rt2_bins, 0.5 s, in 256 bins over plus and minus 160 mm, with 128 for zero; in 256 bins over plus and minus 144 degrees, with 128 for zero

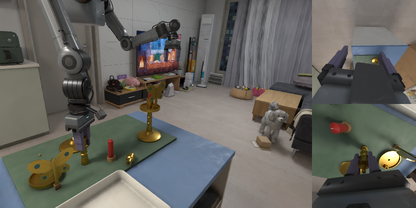R 159 -655 94, 0 -1 -100, -24 -97 1, 26. L 536 -19 332, -2 -17 -98, 61 -78 12, 94. Base. Camera 379 -1208 456, 6 94 -34, 100 -4 5

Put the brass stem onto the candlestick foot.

0 119 141 155 128 128 136 255 128 128 128 128 128 128 0 128 128 128
